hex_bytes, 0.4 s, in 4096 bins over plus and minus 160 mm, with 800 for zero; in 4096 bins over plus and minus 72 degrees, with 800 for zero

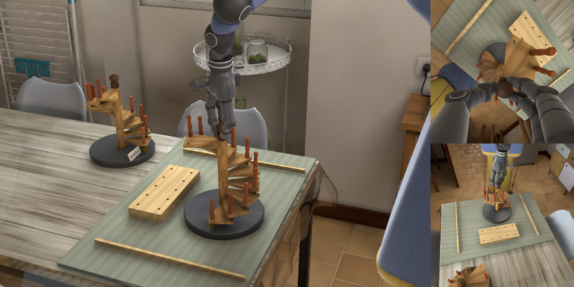R -2 687 1401, 0 100 6, -32 -6 95, 14, tips 0 -18 176, 15 19 177, -15 17 178. Base. Camera 1735, -1 46 89, 100 3 0

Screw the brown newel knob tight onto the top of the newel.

82A80F8018197B7CBBFFF800800800800800800800800800800800800
